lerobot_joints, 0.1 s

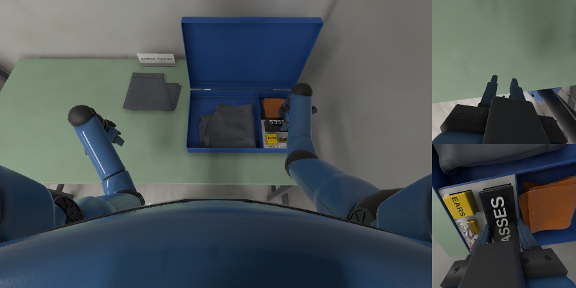R joints 13 25 63 0 -88 -102, 573 -326 92, 0 0 -100, 100 -1 0, 54. L joints 31 8 100 3 -104 -51, 442 423 161, 9 0 -100, -35 -94 -3, 30. Torso joints 790. Base. Head 0 66. Camera 91 0 912, 41 0 -91, 0 -100 0
{"right_j1.pos": 12.6, "right_j2.pos": 25.4, "right_j3.pos": 62.8, "right_j4.pos": -0.1, "right_j5.pos": -88.4, "right_j6.pos": -102.3, "right_grip.pos": 58, "left_j1.pos": 31.3, "left_j2.pos": 8.0, "left_j3.pos": 100.2, "left_j4.pos": 2.8, "left_j5.pos": -104.1, "left_j6.pos": -51.3, "left_grip.pos": 32, "t1.pos": 789.7, "forward.pos": 0.0, "left.pos": 0.0, "turn_left.pos": 0.0, "pan.pos": 0.0, "tilt.pos": 65.8}

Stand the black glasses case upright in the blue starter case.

{"right_j1.pos": 12.6, "right_j2.pos": 25.5, "right_j3.pos": 62.4, "right_j4.pos": -0.1, "right_j5.pos": -88.0, "right_j6.pos": -102.3, "right_grip.pos": 47, "left_j1.pos": 31.4, "left_j2.pos": 8.0, "left_j3.pos": 100.2, "left_j4.pos": 2.8, "left_j5.pos": -104.1, "left_j6.pos": -51.3, "left_grip.pos": 32, "t1.pos": 789.8, "forward.pos": 0.1, "left.pos": -0.1, "turn_left.pos": 0.0, "pan.pos": 0.1, "tilt.pos": 65.7}
